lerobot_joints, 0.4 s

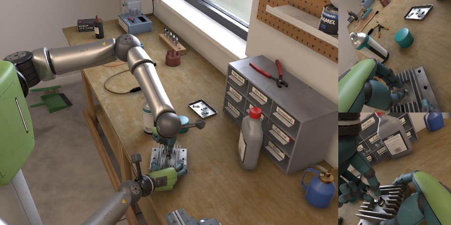R joints 57 20 -86 89 9 -16 128, 539 170 35, -11 91 -40, 99 12 1, 79, tips 15 2 125, 23 96 126, 7 96 125, -10 43 56, -22 42 51. L joints 98 26 -115 86 90 -105 166, 536 215 67, 0 0 -100, 32 -95 0, 6, tips 15 -34 125, 24 -54 126, 7 -55 127, -10 -40 66, -21 -39 59. Camera 682 -644 887, -13 79 -60, 99 16 -1
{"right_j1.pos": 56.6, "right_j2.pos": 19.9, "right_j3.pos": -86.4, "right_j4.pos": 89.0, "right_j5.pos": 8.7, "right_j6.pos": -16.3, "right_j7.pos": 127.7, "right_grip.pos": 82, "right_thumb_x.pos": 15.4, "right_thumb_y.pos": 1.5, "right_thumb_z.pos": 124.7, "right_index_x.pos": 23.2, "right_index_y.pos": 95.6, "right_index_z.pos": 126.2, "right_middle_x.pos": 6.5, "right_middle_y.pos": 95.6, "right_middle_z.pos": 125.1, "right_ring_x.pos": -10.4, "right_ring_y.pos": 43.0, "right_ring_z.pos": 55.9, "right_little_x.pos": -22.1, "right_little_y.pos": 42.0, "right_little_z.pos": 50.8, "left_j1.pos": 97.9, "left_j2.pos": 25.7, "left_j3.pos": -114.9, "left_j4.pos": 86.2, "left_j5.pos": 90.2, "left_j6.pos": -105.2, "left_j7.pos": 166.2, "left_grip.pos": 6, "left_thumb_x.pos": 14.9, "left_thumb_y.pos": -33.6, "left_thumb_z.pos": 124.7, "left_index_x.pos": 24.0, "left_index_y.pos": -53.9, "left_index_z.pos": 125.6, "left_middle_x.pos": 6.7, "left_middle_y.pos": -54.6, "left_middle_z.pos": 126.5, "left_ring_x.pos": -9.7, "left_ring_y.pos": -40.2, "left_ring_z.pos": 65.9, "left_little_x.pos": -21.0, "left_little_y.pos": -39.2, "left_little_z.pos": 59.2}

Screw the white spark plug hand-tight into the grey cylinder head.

{"right_j1.pos": 56.7, "right_j2.pos": 19.9, "right_j3.pos": -86.5, "right_j4.pos": 88.9, "right_j5.pos": 9.0, "right_j6.pos": -16.4, "right_j7.pos": 127.8, "right_grip.pos": 67, "right_thumb_x.pos": 16.1, "right_thumb_y.pos": 12.7, "right_thumb_z.pos": 125.4, "right_index_x.pos": 22.7, "right_index_y.pos": 88.8, "right_index_z.pos": 126.9, "right_middle_x.pos": 4.8, "right_middle_y.pos": 90.6, "right_middle_z.pos": 125.2, "right_ring_x.pos": -10.8, "right_ring_y.pos": 42.5, "right_ring_z.pos": 55.6, "right_little_x.pos": -21.7, "right_little_y.pos": 42.0, "right_little_z.pos": 50.7, "left_j1.pos": 97.9, "left_j2.pos": 25.8, "left_j3.pos": -115.0, "left_j4.pos": 86.4, "left_j5.pos": 90.0, "left_j6.pos": -105.0, "left_j7.pos": 165.9, "left_grip.pos": 0, "left_thumb_x.pos": 15.8, "left_thumb_y.pos": -45.8, "left_thumb_z.pos": 121.1, "left_index_x.pos": 22.9, "left_index_y.pos": -50.5, "left_index_z.pos": 123.7, "left_middle_x.pos": 5.6, "left_middle_y.pos": -47.9, "left_middle_z.pos": 123.1, "left_ring_x.pos": -9.7, "left_ring_y.pos": -40.2, "left_ring_z.pos": 63.4, "left_little_x.pos": -21.0, "left_little_y.pos": -39.2, "left_little_z.pos": 56.2}
